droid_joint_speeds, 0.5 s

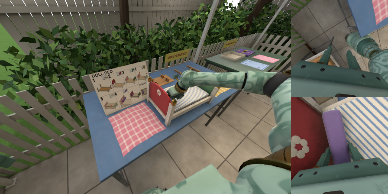R joints 93 68 -104 101 101 -60 45, 516 -349 925, 32 20 -93, 11 -98 -18, 57. L joints 77 69 -52 129 151 -140 80, 359 306 1081, 0 -1 -100, -54 -84 1, 47. Torso joints 339. Base. Head -22 43. Camera 142 -31 1381, 68 -27 -68, -37 -93 0

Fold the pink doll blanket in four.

[0.55, 0.05, 0.08, 0.12, 0.62, -0.92, -0.06, 0.35, -0.43, -0.69, 0.06, -0.21, -0.70, 0.13, -0.42, 0.57, -0.002, 0.000, 0.000, 0.000, 0.00, 0.00]
